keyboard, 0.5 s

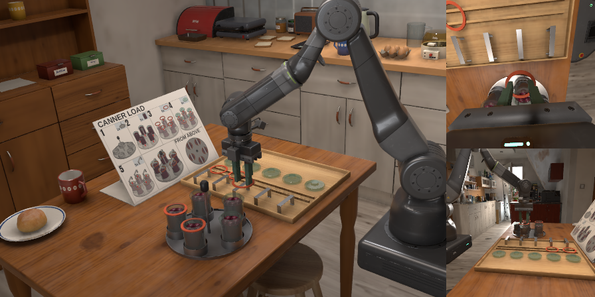R 10 655 1262, 0 100 0, 76 0 -65, 31. Base. Camera 1536, -3 40 92, 100 8 0

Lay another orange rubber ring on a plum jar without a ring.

> a33 r9 s121 z4
